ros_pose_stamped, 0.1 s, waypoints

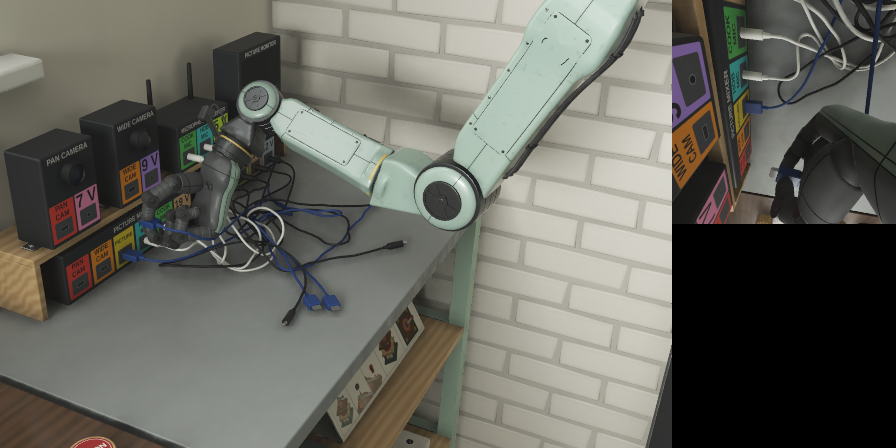R 703 126 116, 48 87 -13, -16 -6 -99, 0, tips 20 42 130, 25 66 132, 8 54 77, -14 52 68. Base. Camera -48 1004 707, 39 -80 -46, -90 -45 2
pose: {position: {x: 0.7027, y: 0.1258, z: 0.1163}, orientation: {x: -0.716, y: 0.229, z: -0.129, w: 0.646}}
gripper: {position: 0.0000}
thumb: {thumb_x: 0.0200, thumb_y: 0.0423, thumb_z: 0.1298}
index: {index_x: 0.0246, index_y: 0.0659, index_z: 0.1325}
middle: {middle_x: 0.0084, middle_y: 0.0536, middle_z: 0.0765}
ring: {ring_x: -0.0140, ring_y: 0.0517, ring_z: 0.0677}
base: {forward: 0.0000, left: 0.0000, turn_left: 0.000}

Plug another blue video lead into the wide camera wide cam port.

pose: {position: {x: 0.6939, y: 0.1661, z: 0.1063}, orientation: {x: -0.714, y: 0.231, z: -0.129, w: 0.648}}
thumb: {thumb_x: 0.0263, thumb_y: 0.0727, thumb_z: 0.1087}
index: {index_x: 0.0313, index_y: 0.0376, index_z: 0.1092}
middle: {middle_x: 0.0084, middle_y: 0.0536, middle_z: 0.0764}
ring: {ring_x: -0.0139, ring_y: 0.0516, ring_z: 0.0674}
base: {forward: 0.0001, left: 0.0000, turn_left: 0.000}
